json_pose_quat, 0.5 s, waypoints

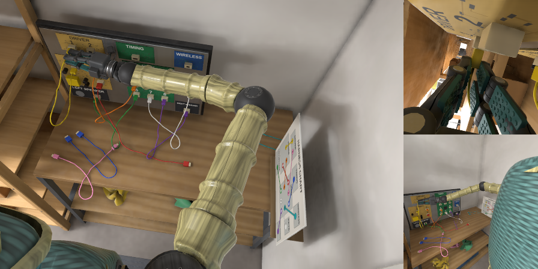R 914 21 1121, 49 87 -1, -2 0 -100, 11. Camera 33 -214 1954, 49 -17 -85, -21 -98 8
{"arm": {"position": [0.914, 0.021, 1.121], "rotation": [0.682, -0.686, 0.186, -0.173], "gripper": 0.011}}

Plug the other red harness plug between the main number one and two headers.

{"arm": {"position": [0.914, 0.020, 1.121], "rotation": [0.682, -0.686, 0.187, -0.172], "gripper": 0.023}}
